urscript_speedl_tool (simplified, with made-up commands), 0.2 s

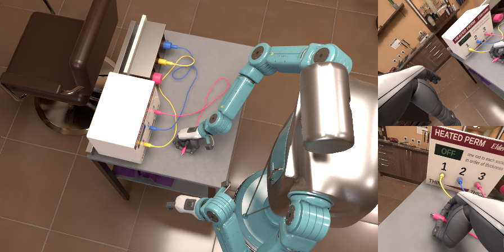R -85 1660 549, -19 88 -42, -91 0 41, 0, tips 18 35 105, 19 57 107, 7 44 68. L -56 1426 276, 2 100 -1, 97 -2 -24, 96, tips 15 12 123, 21 -106 124, 4 -106 125. Base. Camera 1655, -4 93 37, 100 4 0

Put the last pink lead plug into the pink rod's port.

right: speedl(in_tool([0.031, 0.007, -0.078, -0.04, 0.02, 0.08]), a=5)
right: rq_move(255)
right: set_thumb([0.004, 0.029, -0.027])
right: set_index([0.009, -0.027, -0.027])
right: set_middle([0.000, 0.000, -0.009])
left: speedl(in_tool([0.000, 0.000, 0.000, 0.00, 0.00, 0.00]), a=5)
left: rq_move(0)
left: set_thumb([0.000, 0.000, 0.000])
left: set_index([0.000, 0.000, 0.000])
left: set_middle([0.000, 0.000, 0.000])
set_base([0.000, 0.000, 0.00])
